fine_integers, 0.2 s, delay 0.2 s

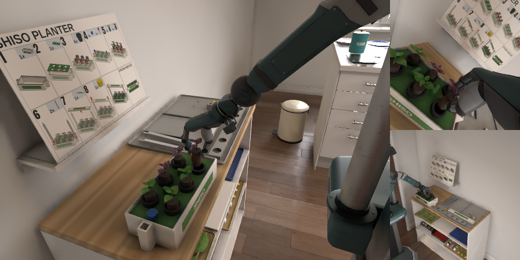R 39 561 1005, 0 9 -100, -1 100 9, 21, tips 15 28 125, 21 65 125, 4 64 125. Base. Camera -524 298 1438, 78 37 -51, 41 -91 -4
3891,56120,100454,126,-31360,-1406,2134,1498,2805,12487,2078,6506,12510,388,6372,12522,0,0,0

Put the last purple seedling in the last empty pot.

4012,55790,99503,96,-31384,-1412,642,1543,3214,12416,2071,6287,12456,394,6213,12460,0,0,3
